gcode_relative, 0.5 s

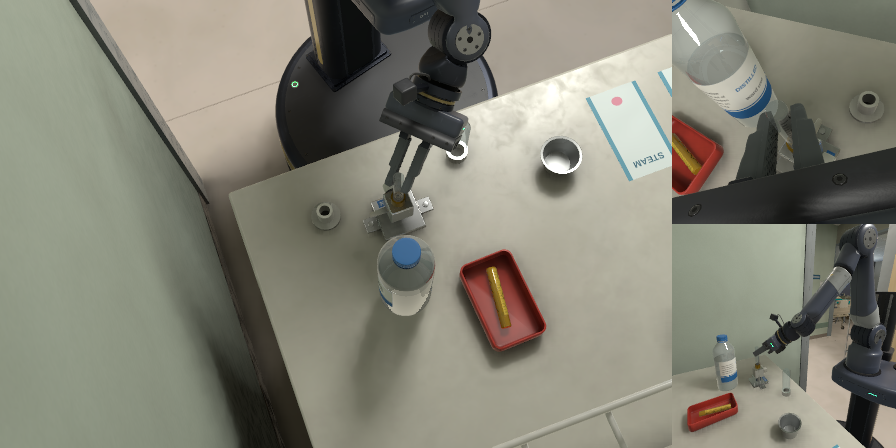R 451 -291 143, 37 -72 -58, -89 -46 0, 15. Camera 794 -548 1222, -30 13 -95, 57 82 -7

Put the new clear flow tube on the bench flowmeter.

G91 G1 X0.4 Y-0.6 Z0.4 A0.3 B-0.1 C0.0 S39.7
